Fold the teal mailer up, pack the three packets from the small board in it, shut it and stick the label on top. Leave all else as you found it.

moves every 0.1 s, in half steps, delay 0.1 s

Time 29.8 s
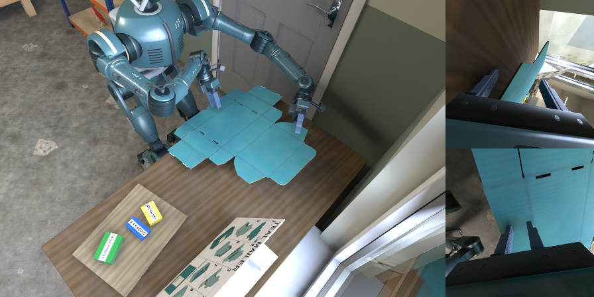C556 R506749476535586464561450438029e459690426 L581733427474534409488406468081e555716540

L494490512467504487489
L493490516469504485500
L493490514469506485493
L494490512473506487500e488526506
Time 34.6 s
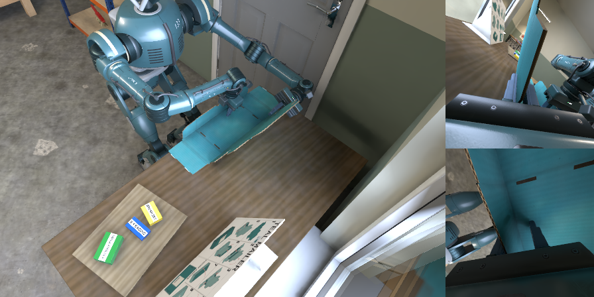C556 R514747468487598515569520430039e456694423 L559722442428500430438454563010e550725538

hold
L500500500502500500497
hold
hold
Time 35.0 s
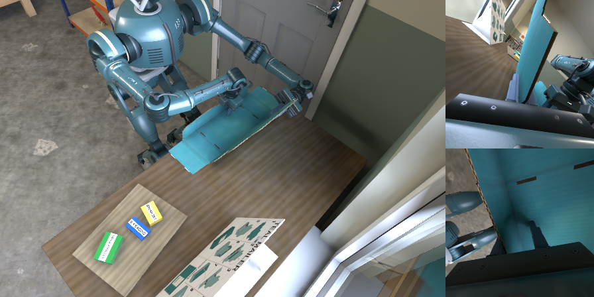C556 R514747468487598515569520430039e456694423 L558722442428501430438453563005e550725538

hold
L502500498500500500495
hold
L500500500500500502500
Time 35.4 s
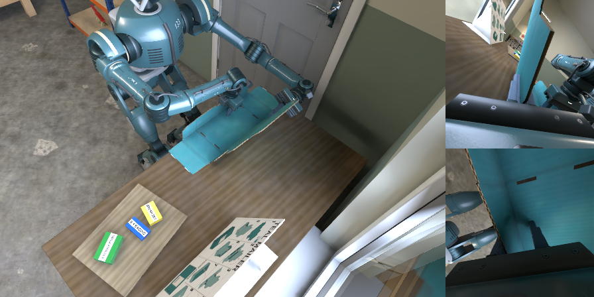C556 R514747468487598515569520430039e456694423 L559722442428501431438454564003e550724537

hold
R498508500498500500513 L500502500
R494510504492502494500 L500504500
R490512508488502490526 L500506500
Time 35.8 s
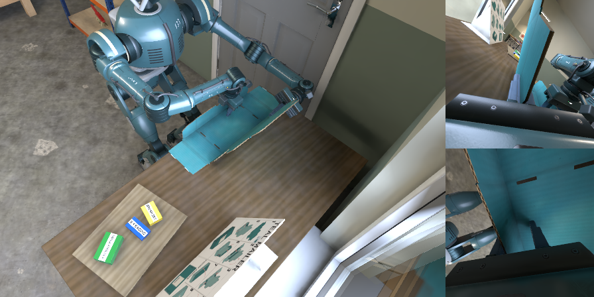C556 R513747469489599512569516429049e455694423 L558722442428500431439454564003e550724537

R492514506487500487500
R492514506486500489521
R494514506488500490500
R496514502492500492500
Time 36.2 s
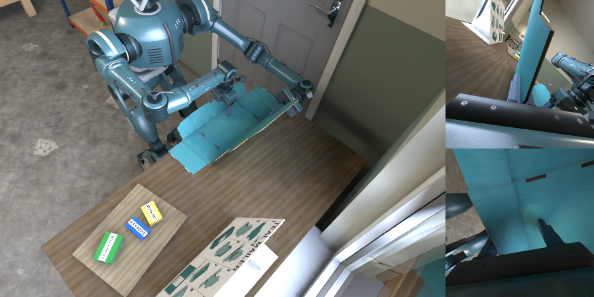C556 R511748471499600501570502428077e454692422 L559722442428500431439454564003e550724537

hold
hold
hold
R498486500502500502496
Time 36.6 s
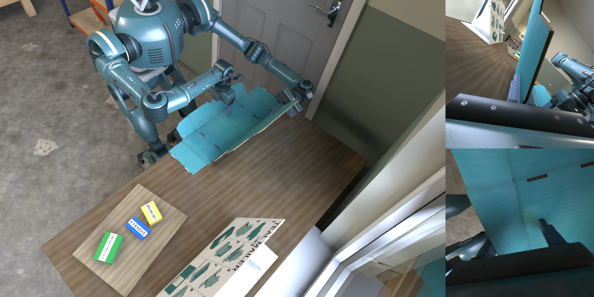C556 R511748471501600499570499428078e454692421 L559722442428500431439454564003e550724537

R498464500502500502488
R504444496
R512442491500500500483
R521456479
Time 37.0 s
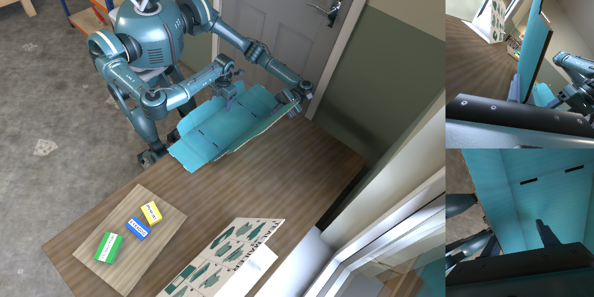C556 R512738470501600500570499428058e454687422 L558723442428500430439453563002e550725538

R529474471500500500482
R535488465498500498500e506486506
R536498463494500496491
R533510465492502492500
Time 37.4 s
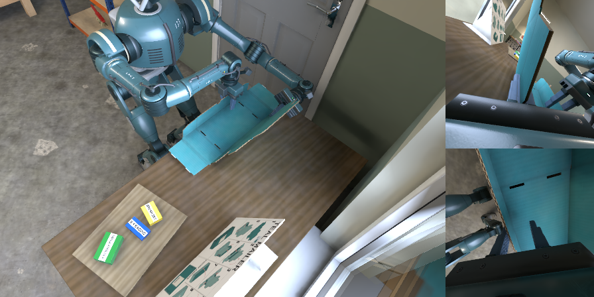C556 R518735463501600498570498429037e455684423 L559722442429500430438454563003e550725538

R529518471492502492496
R519518481
R510514490496500496500 L496506502
R506514494
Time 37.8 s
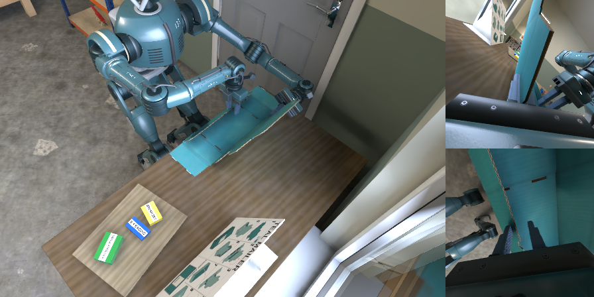C556 R523738459505600495569493428033e456685423 L559722442429500430438453563003e550725538

R504514494498500498497
R504516496
R504518494
R504518494498502498500
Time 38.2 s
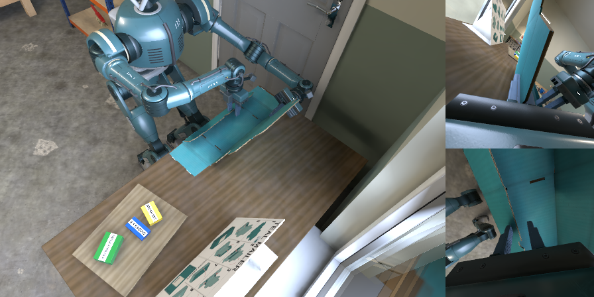C556 R523739459506600495570492429031e456686423 L559722442429500430438454563003e550725538

R504520494
R504522494
R504524494
R504526494
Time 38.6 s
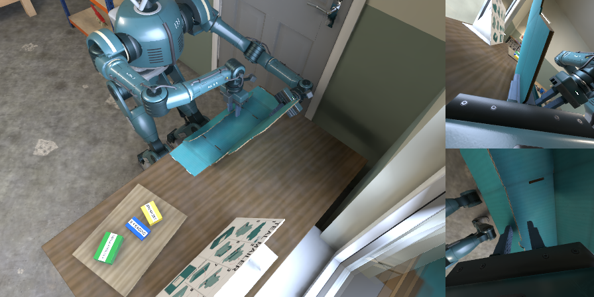C556 R523739458506600495569492428032e456687423 L559722442429500430438454563003e550725538

R504528494
R504530494496500498500
R504530494
R504532494
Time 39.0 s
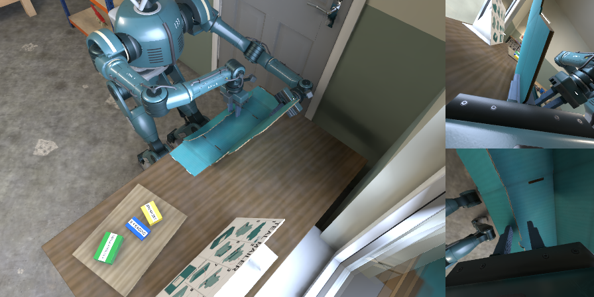C556 R524740458507600494570491429031e456687423 L559722442429500430438454563003e550725538

R504534494
R504536494
R504538494
R504540494
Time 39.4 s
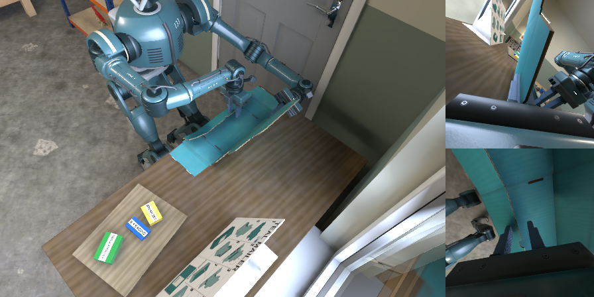C556 R524740458507600494570491429031e456687423 L559722442429500430438454563003e550725538

R504542494
R504544494
R504544494496502498500
hold
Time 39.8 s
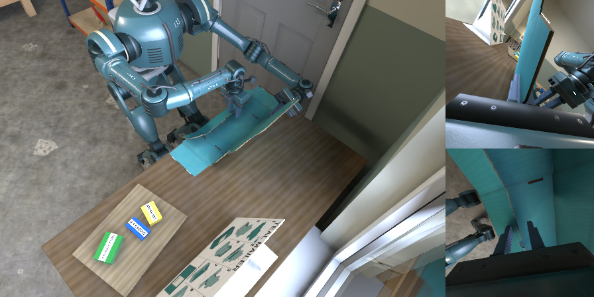C556 R524740458507600494569491429031e456687423 L559722442429500430438454563003e550725538

R504544494
hold
hold
hold
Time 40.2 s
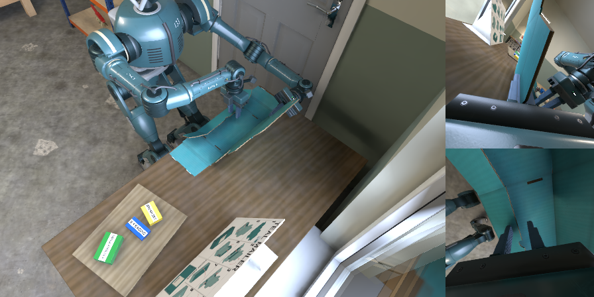C556 R524741458507600494569490429031e456687423 L559722442429500430438454563003e550725538

hold
hold
hold
hold
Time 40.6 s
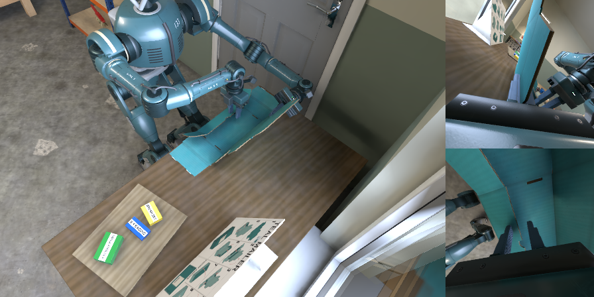C556 R524741457508600494569490429031e456688423 L559722442429500430438454563003e550725538

hold
hold
hold
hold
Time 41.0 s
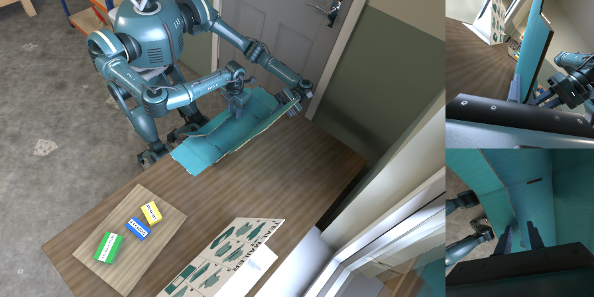C556 R524741457508600494569490429031e456688423 L559722442429500430438454563003e550725538

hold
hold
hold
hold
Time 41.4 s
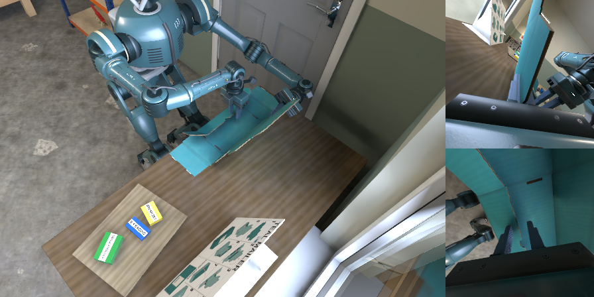C556 R524741457508599493569490429031e456688423 L559722442429500430438454563003e550725538

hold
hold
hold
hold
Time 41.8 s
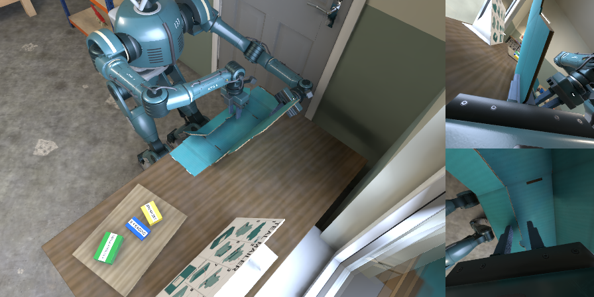C556 R524741457508599493569490429030e456688423 L559722442429500430438454563003e550725538

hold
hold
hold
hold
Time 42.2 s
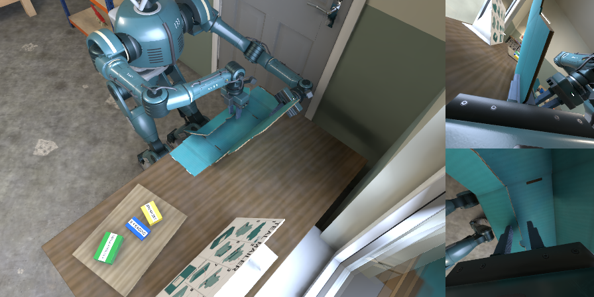C556 R524742457508599493569490428030e456688423 L559722442429500430438454563003e550725538

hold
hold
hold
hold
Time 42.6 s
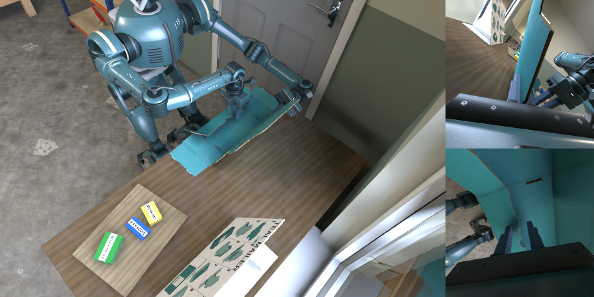C556 R525742457508599493569490428030e456688423 L559722442429500430438454563003e550725538

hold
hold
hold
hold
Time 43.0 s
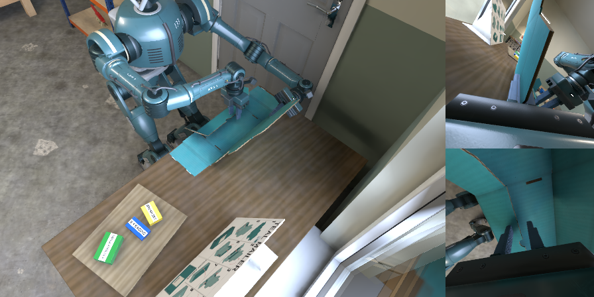C556 R525742457508599493569489428030e456688423 L559722442429500430438454563003e550725538

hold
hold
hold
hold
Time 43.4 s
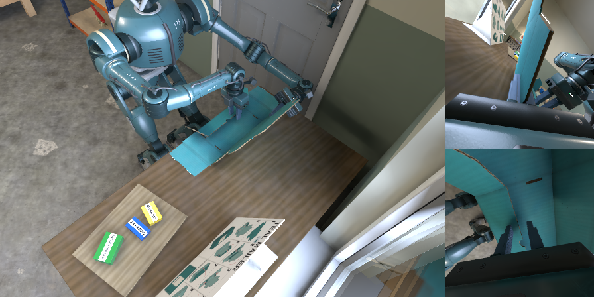C556 R525742457508599493569489428030e456688423 L559722442429500430438453563002e550725538

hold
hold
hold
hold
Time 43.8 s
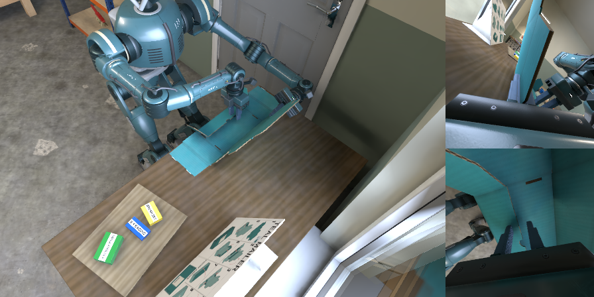C556 R525743457508599493569489428030e456688423 L559722442429500430438453563002e550725538

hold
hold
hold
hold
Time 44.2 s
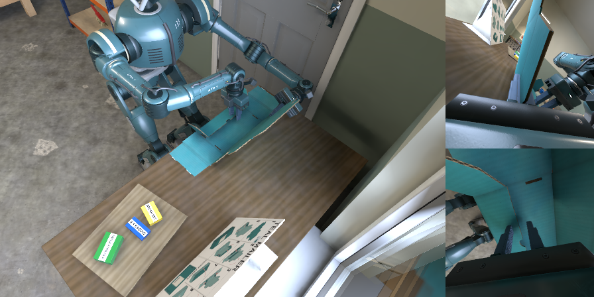C556 R525743457508599493569489428029e456688423 L559722442429500430438453563002e550725538

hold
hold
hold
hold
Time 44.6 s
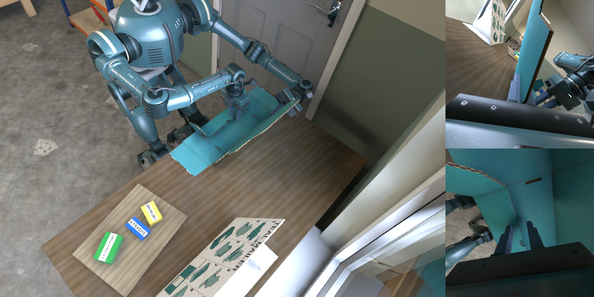C556 R525743457508599493569489428029e456688423 L559722442429500430438453563002e550725538

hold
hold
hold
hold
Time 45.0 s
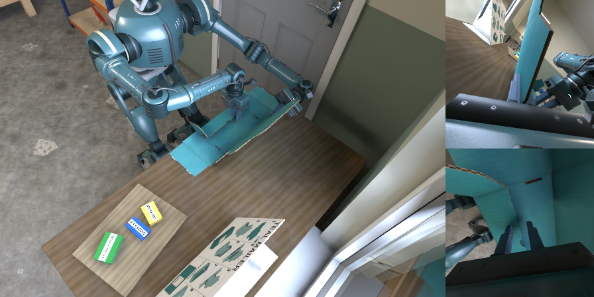C556 R525743457508599493569489428029e456689423 L559722442429500430438453563002e550725538

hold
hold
L490502510492502492500
L481498519485502481500
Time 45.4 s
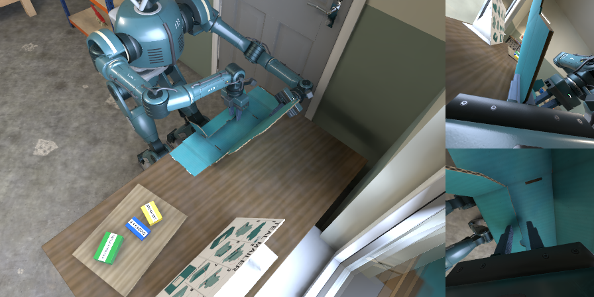C556 R525743457508599493569489428030e456689423 L558722443429500430437457564003e550725539

L475496525479502477500
L473498527477502475500e502516542
L473500527477502475500
L473502527479502475500
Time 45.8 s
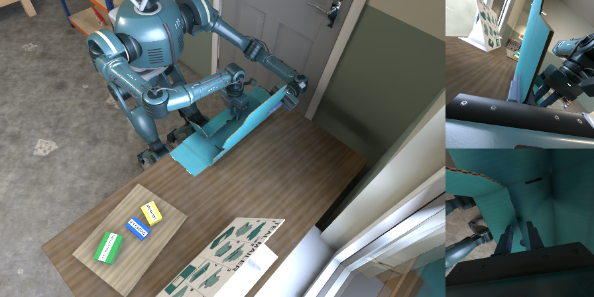C556 R525743457508599493569489428029e456689423 L553719448429500430431482570003e550729548

L477504523481504477500
R496514502500498502500 L481506519485504481500
R490496504502496504500 L487506513492502490500
R482474509506496508500
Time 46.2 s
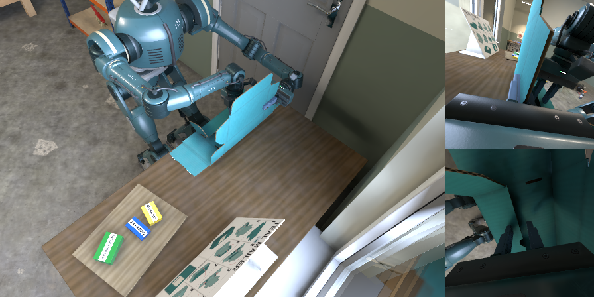C556 R524743457507600493570490429030e455688423 L549719451429501430430500571003e549732553

R471450519508496510500e496472498
R463436528510498510500e492466496
R453436516508500506500e481470485
R446446498504502504497
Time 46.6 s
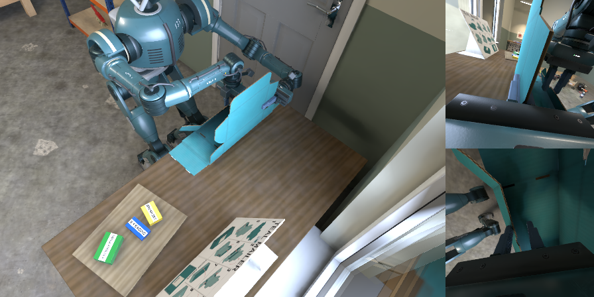C556 R516730461501600500571499430030e453682421 L549719452428501430430500572003e549732553

R452466490508514502500
R464488493514526501495
R470500491516532501500
R470502491516534501497
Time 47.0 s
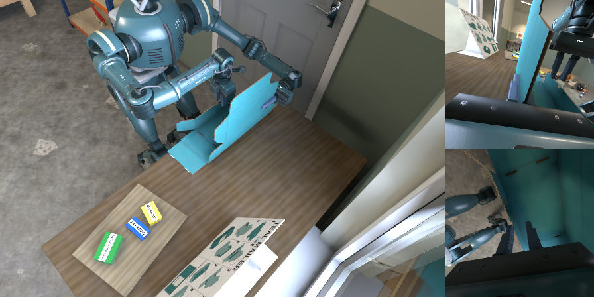C556 R508725459501600508559505419025e445682415 L549719452428501430430500572003e549732553

R470502491518532501500
R470502489518532501500
R470502489516532501500
R470502489516532501495
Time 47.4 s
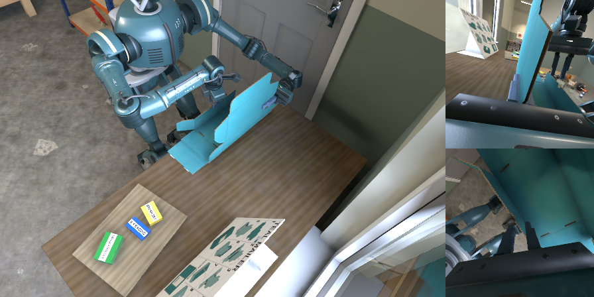C556 R501726457505598519537516408022e435686409 L549719452428501430430500572002e549732553

R470502489516532501500e449512478
R470502489516532503500e447506480
R470502489516532501500
R473500487516532501495
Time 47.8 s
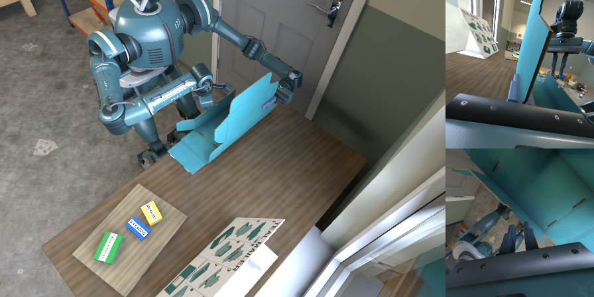C556 R494726455511595529513528405017e423688404 L549719452428501430430500572002e549732553

R473500487516532501500
R470502489516530501500
R471502487516530501500
R473500487516532501496
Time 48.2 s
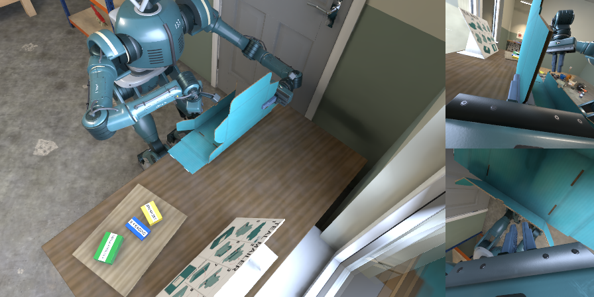C556 R488726452519591537490539409012e410692402 L549719452428501430430500572002e549732553

R473502487516532501500
R473502487516532501500
R473500487516532501500
R473500487516532499500
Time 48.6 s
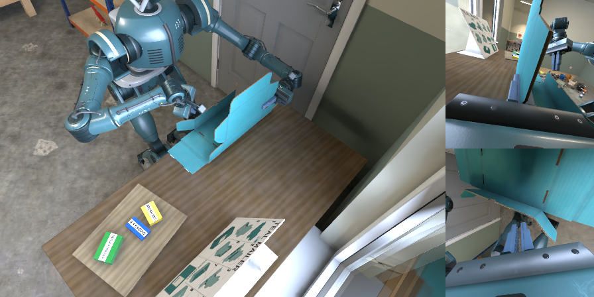C556 R482726449528586542468550419007e397694402 L549719452428501430430500572002e549732553

R473502485516532499500
R473500485516530501493
R477500487514528501500
R480500489512524500500
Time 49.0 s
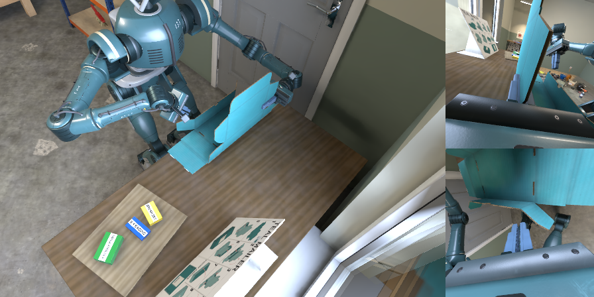C556 R476726446539581544451558435000e383695404 L549719452428501430430500572002e549732553

R484500491510518500500
R488502494508512500500
R494502496504506500500
R500500500
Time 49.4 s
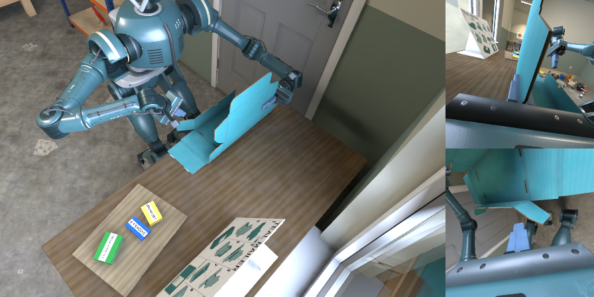C556 R473726445543579544445562444000e377695406 L549719452428501430430500572002e549732553

hold
hold
R498520502 L496506504
R496544506 L492506508
